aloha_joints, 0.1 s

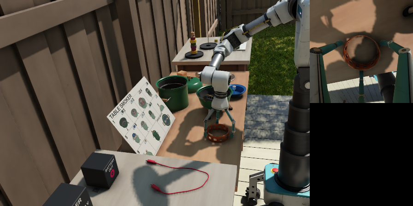R joints 61 17 -94 94 -125 75 42, 391 84 748, 9 7 -99, -76 -64 -11, 133, tips 0 -73 200, 63 37 199, -63 37 200. Torso joints 421. Base. Camera 224 1245 1578, 34 -81 -47, -94 -32 -14
[1.061, 0.292, -1.649, 1.645, -2.173, 1.317, 0.735, 0.76, 0.000, -0.073, 0.200, 0.063, 0.037, 0.199, -0.063, 0.037, 0.200, 0.421, 0.000, 0.000, 0.000]

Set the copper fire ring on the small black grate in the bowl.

[1.061, 0.292, -1.649, 1.645, -2.173, 1.317, 0.736, 0.65, 0.000, -0.062, 0.200, 0.053, 0.031, 0.199, -0.054, 0.031, 0.200, 0.421, 0.000, 0.000, 0.000]
